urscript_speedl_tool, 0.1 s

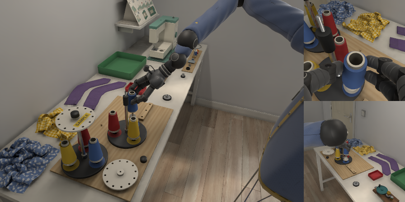R -65 564 809, -73 67 -16, -21 1 98, 36, tips 0 -30 176, 15 27 177, -15 29 178. Base. Camera 1503, 2 58 81, 100 -4 0

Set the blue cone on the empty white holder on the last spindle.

speedl(in_tool([-0.027, -0.006, 0.027, -0.02, -0.01, -0.02]), a=5)
rq_move(220)
set_thumb([0.000, 0.000, 0.000])
set_index([0.000, 0.000, 0.000])
set_middle([0.000, 0.000, 0.000])
set_base([0.000, 0.000, 0.00])
